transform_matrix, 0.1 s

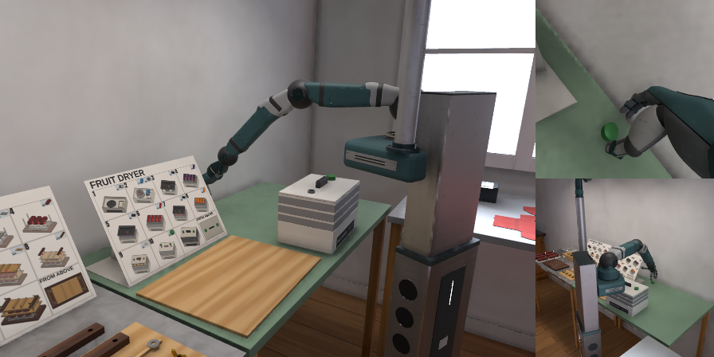R 648 431 45, 2 1 -100, 81 58 3, 59, tips 15 10 124, 24 84 125, 6 84 125. Base. Camera -682 1069 548, 78 -57 -26, -58 -81 2
matrix: -0.581 0.813 0.024 0.648 0.814 0.581 0.009 0.431 -0.007 0.025 -1.000 0.045; gripper: 0.059; thumb: 0.015 0.010 0.124; index: 0.024 0.084 0.125; middle: 0.006 0.084 0.125
base: 0.000 0.000 0.000

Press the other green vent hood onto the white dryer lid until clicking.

matrix: -0.581 0.813 0.026 0.648 0.814 0.581 0.011 0.431 -0.006 0.028 -1.000 0.027
